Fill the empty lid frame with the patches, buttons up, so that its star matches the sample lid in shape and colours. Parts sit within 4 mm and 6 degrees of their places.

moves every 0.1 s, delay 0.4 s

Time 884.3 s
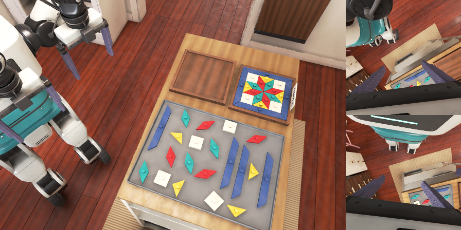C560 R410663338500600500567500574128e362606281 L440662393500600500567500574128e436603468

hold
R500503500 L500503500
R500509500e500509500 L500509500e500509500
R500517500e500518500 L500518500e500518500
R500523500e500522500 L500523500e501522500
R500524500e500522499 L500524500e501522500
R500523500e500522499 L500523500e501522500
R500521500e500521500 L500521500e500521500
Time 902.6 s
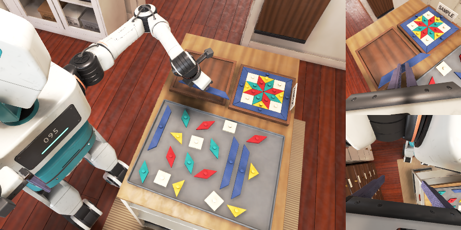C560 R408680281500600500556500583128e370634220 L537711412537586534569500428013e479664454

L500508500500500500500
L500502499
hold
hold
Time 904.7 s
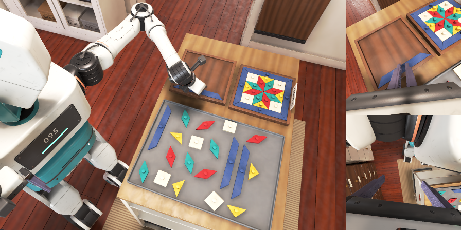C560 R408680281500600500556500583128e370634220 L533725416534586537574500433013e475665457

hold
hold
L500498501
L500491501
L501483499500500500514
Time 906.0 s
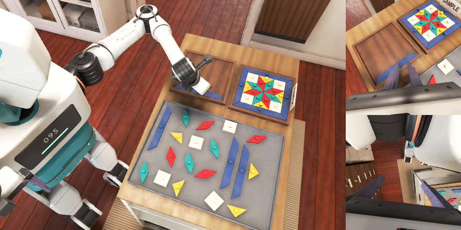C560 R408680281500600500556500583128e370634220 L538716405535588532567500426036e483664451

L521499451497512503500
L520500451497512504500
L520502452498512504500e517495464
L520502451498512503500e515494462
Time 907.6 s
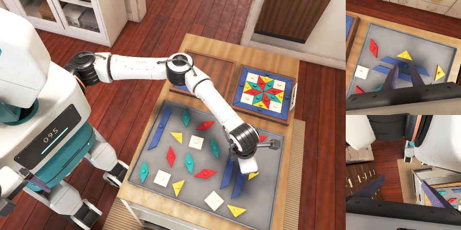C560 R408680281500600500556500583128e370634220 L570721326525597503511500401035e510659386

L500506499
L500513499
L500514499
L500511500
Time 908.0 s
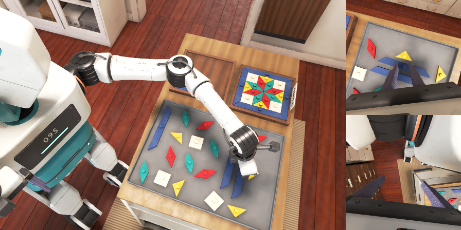C560 R408680281500600500556500583128e370634220 L570723326526597503511500401035e510660386

L500506500
L500502500
hold
L500500500500501500472
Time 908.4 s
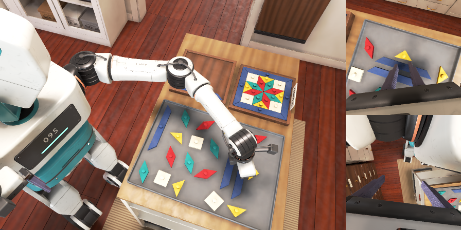C560 R408680281500600500556500583128e370634220 L570727326526597503511500401035e511662386

hold
hold
hold
hold
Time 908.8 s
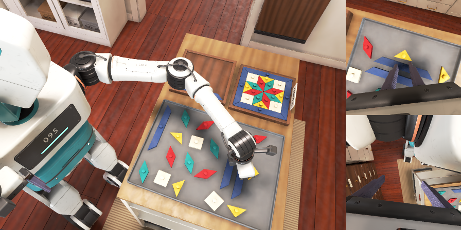C560 R408680281500600500556500583128e370634220 L570728326526597503511500401035e511663386

hold
hold
hold
hold
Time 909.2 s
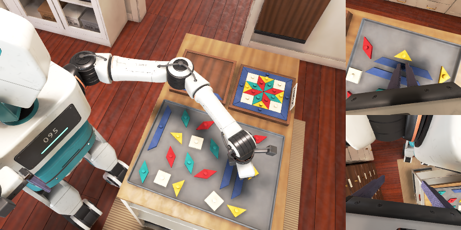C560 R408680281500600500556500583128e370634220 L570728326526597503510500401014e511663386

L500500500500500500504
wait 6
L500491500
L500481501
L499471506500502500500
L497468515500505500500
L495473530500511500500
L493482544500516501500
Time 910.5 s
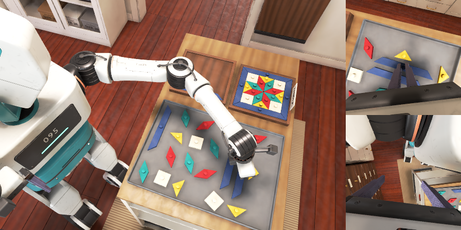C560 R408680281500600500556500583128e370634220 L571726326526597503510500401014e510662386

L491489550500518501500
L491492551500518501500
L491494551500518501500
L491496551500518501500
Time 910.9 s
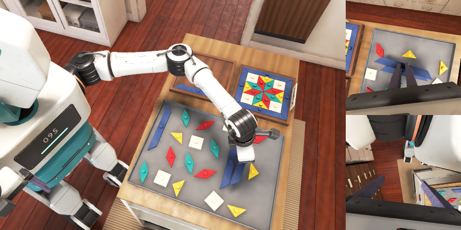C560 R408680281500600500556500583128e370634220 L569714336527596499498500400014e510657395

L491497551501518501500
L491498551501518501500
L491498551500518501500
L491498552500518500500
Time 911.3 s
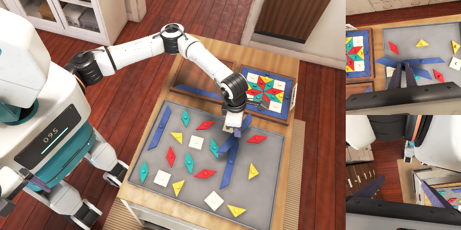C560 R408680281500600500556500583128e370634220 L565710358525596492470500405014e505658420

L491499552500518500500
L491499551501518501500
L491499552501518501500
L491500552500518500500
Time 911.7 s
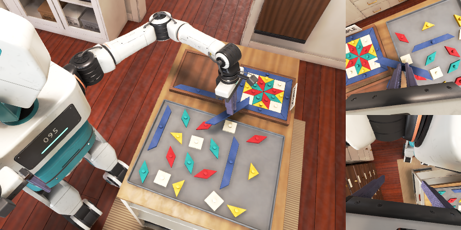C560 R408680281500600500556500583128e370634220 L561709381522596485445500417014e494660439

L491501552500518500500
L491502552501518500500
L491502552501517500500
L491503553500517500500
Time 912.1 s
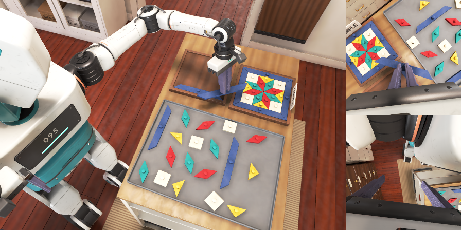C560 R408680281500600500556500583128e370634220 L557708405517597480424500435014e483662451

L491504553500517500500e494503504
L492505552501517500500e499503502
L492507551501516500500e501501500
L492511548501514500500e503499499
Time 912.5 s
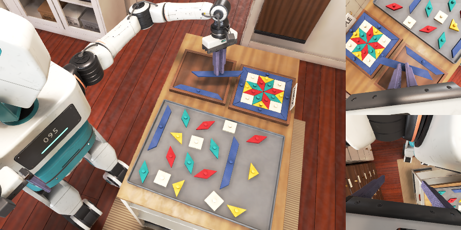C560 R408680281500600500556500583128e370634220 L553709428511596476409500458014e474663457

L494519535501508500500e501500500
L497525519502503500500e498502501
L500522507e497502502
L500516502e497501502
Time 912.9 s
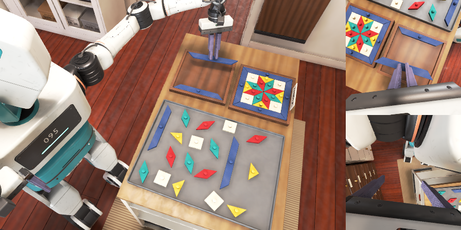C560 R408680281500600500556500583128e370634220 L549712451505596473402500481014e473664458

L500508500e498500501
Le499500500
hold
hold
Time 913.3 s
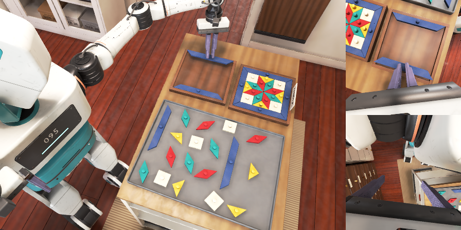C560 R408680281500600500556500583128e370634220 L547721459503597475401500486014e473665458

L501500501
L501501502
L501501503
L501501503
L501501503
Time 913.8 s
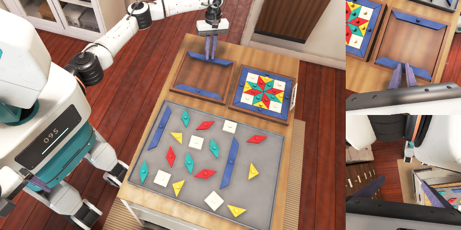C560 R408680281500600500556500583128e370634220 L547723459503597475401500486014e472665458

L501502504
L501503503
L501504501
L500505501
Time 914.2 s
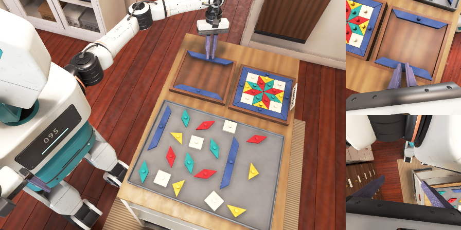C560 R408680281500600500556500583128e370634220 L548723460503597474401500486014e473665458

L500505501
L500504502
L500503501
hold
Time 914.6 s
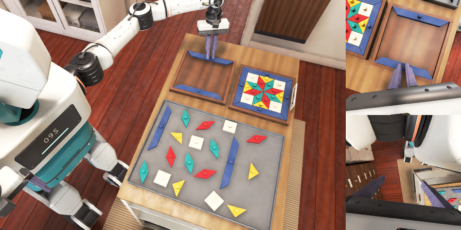C560 R408680281500600500556500583128e370634220 L548725461503597475401500486014e474665457

L500501500
hold
hold
L500500500500500500510
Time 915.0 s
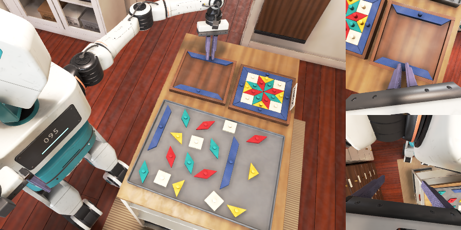C560 R408680281500600500556500583128e370634220 L548726461504597475401500486014e474665457

L500500500500500500508
hold
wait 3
L500495500
L500487500
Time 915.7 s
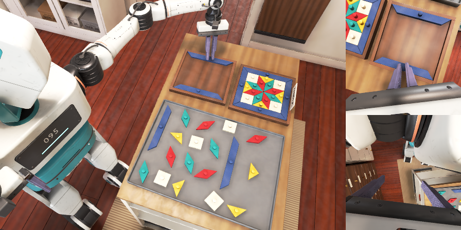C560 R408680281500600500556500583128e370634220 L548726461504597475401500486017e474665458

L496481493500503500514
L488479481499508500500
L481482471498513500500
Re500500499 L477488463498516501500e485506508
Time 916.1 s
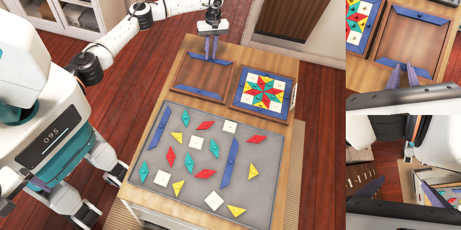C560 R408680281500600500556500583128e370634220 L548725461504597475401500486022e474665458

L475492459498517501500
L474495457498518501500
L472497457498519501500
L473497456497519501500
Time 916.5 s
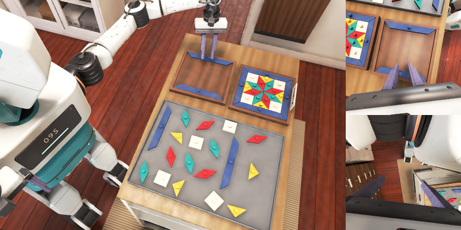C560 R408680281500600500556500583128e370634220 L542716452500596473400501501036e470664460

L473498457497518502500
L473499457497518502500e501502499
L473500456497518502500e504503498
L473500455497518502500e507500497
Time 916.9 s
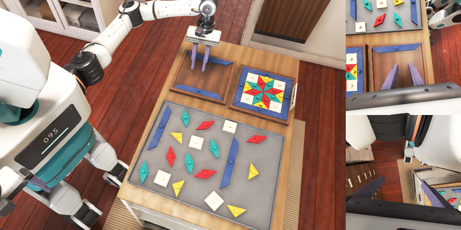C560 R408680281500600500556500583128e370634220 L531714433492596473404500528036e464666463

L473501455498518501500e510499495
L472502455498518502500
L472502455497518502500
L472503455498518502500
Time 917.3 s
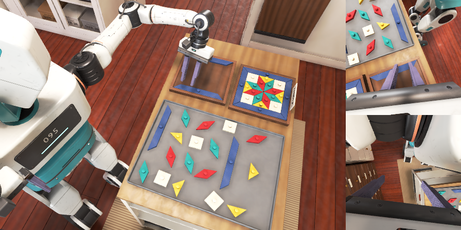C560 R408680281500600500556500583128e370634220 L519714414483595473415500553036e463667463

L472505454498518502500
L472506455498517502500
L475508460498514502500
L480510466499510502500
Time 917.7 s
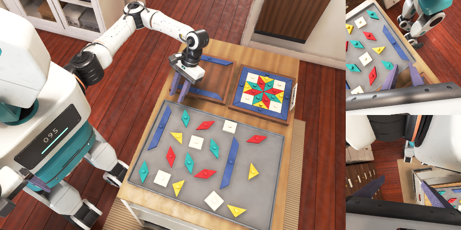C560 R408680281500600500556500583128e370634220 L506715394475594477433500574036e469666460

L486512476499506501500
L493513488
L497510496
hold
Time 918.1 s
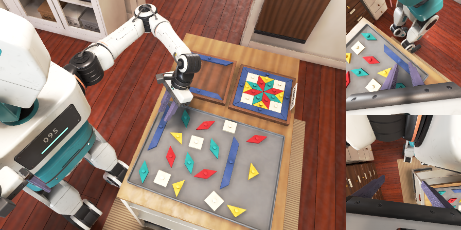C560 R408680281500600500556500583128e370634220 L495718376468593483453500588036e480664453

hold
hold
L501506500
L501512500
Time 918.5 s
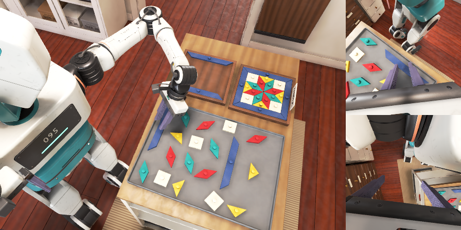C560 R408680281500600500556500583128e370634220 L492722371466593484456500590036e484663450

L500513501
L500511500
L500506500
hold
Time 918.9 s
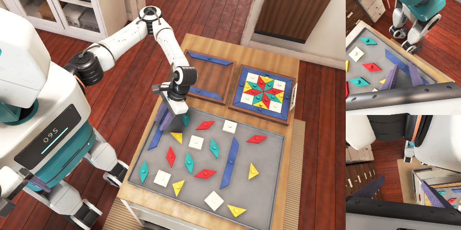C560 R408680281500600500556500583128e370634220 L492724371466593483456500590036e484664450

hold
L500500500500500500472
hold
hold
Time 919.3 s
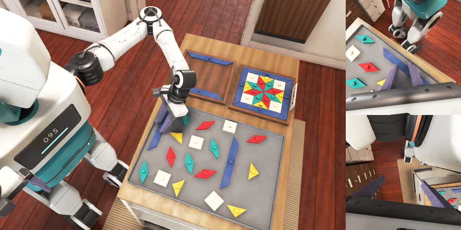C560 R408680281500600500556500583128e370634220 L492728371466593483456500590036e484664450

hold
hold
hold
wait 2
L500491500500500500504
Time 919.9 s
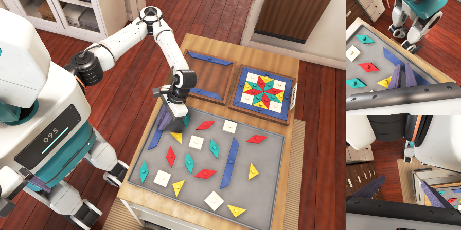C560 R408680281500600500556500583128e370634220 L492728371466593483456500590013e484664450

L501482501500499500500
L505477505500493500500
L511475509500485500500
L516480514500478501500
L520487517500473501500
L522492518500471500500e476505515
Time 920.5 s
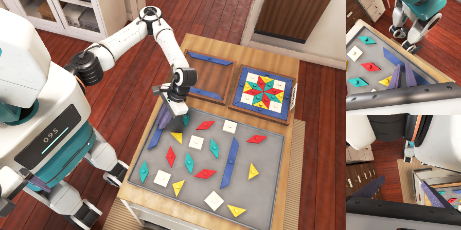C560 R408680281500600500556500583128e370634220 L492724371467593483455500589013e483664450

L522494518500471499500e477507513
L521495518500471500500e478506511
L522495518500470500500e480504509
L522496519501470500500e482505508
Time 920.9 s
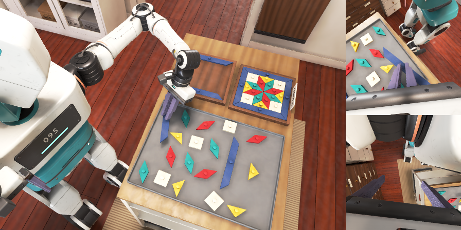C560 R408680281500600500556500583128e370634220 L499715377473592473429500571013e476664456

L522497519501471500500
L522498518500471500500
L522498518500471499500
L522498519501471499500
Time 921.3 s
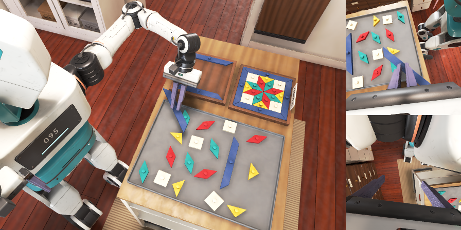C560 R408679281500600500556500583128e370634220 L509713385488592464405500532013e466666462

L522499519500471500500
L522499518500471500500e493503502
L522499518500471500500
L522499519501470499500
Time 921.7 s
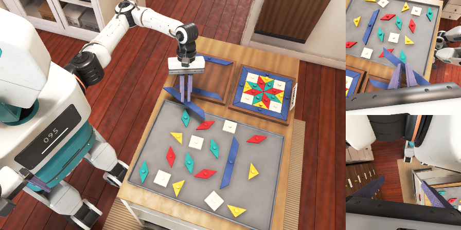C560 R408680281500600500556500583128e370634220 L519712393505593462401500487013e459668464

L522500519501470499500
L523500519500471500500
L523500519500471500500e507498498
L523501519500470499500e510500496
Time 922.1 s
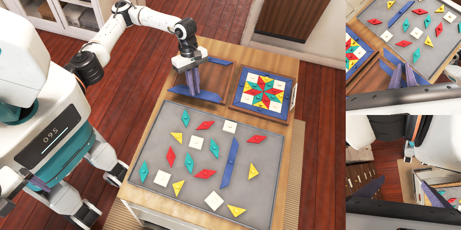C560 R408680281500600500556500583128e370634220 L529711401520593468417499445013e456668465

L523501519500470499500
L523502520500471500500
L523502520501471500500
L524503520501470500500
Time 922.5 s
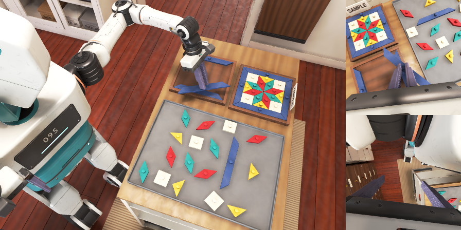C560 R408680281500600500556500583128e370634220 L539711410532593481450500414013e457667465

L525503520500470499500
L525505521500471499500
L524508521501473500500
L520513518501480500500
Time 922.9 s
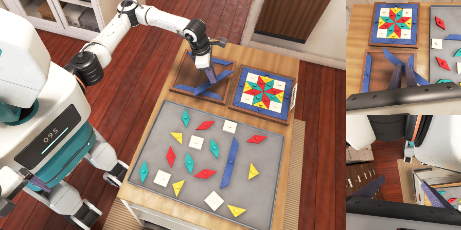C560 R408680281500600500556500583128e370634220 L549712419537593497493500400013e463665463

L515517513501488499500
L508517507500494499500
L502514502
L500508500
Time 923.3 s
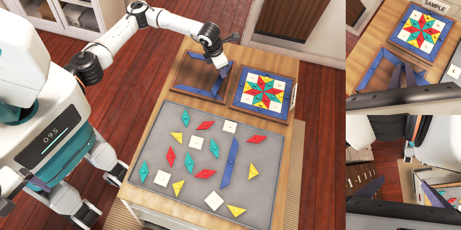C560 R408680281500600500556500583128e370634220 L560715428534593514537500407013e473664458

hold
hold
L500500500
L502501499
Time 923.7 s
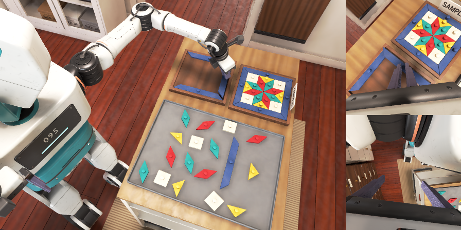C560 R408680281500600500556500583128e370634220 L564722432533593518548500412013e476664456

L503503499
L502505499
L501505499
L501505500
L501505500
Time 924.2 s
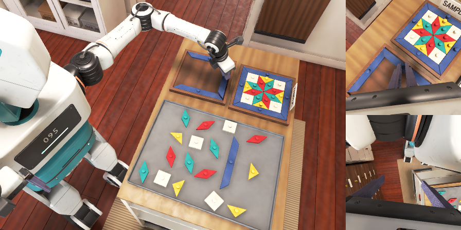C560 R408680281500600500556500583128e370634220 L565722432533593518548500412013e476664456

L501504500
L500502500
L500501500
hold
